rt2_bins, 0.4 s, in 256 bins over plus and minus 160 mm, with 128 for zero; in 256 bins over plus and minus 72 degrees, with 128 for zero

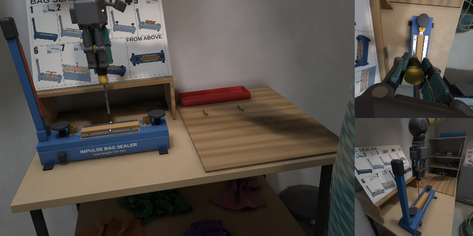R 817 -37 251, 0 -1 -100, -65 76 -1, 31. Base. Camera 80 422 435, 66 -64 -40, -72 -69 -7

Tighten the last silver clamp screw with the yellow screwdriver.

0 130 130 130 129 128 217 255 128 128 128
